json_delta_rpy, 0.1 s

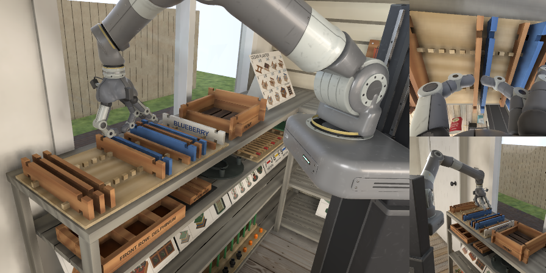R 614 -219 97, -3 -4 -100, -63 -77 5, 12, tips 0 -19 158, 30 124 157, 0 16 160, -30 124 158. Base. Camera 434 618 448, -9 -92 -39, -100 7 6

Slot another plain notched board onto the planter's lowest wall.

{"arm": {"position": {"x": -7.8, "y": 6.2, "z": -7.6}, "rotation": {"roll": 0.0, "pitch": 0.5, "yaw": -0.5}}}
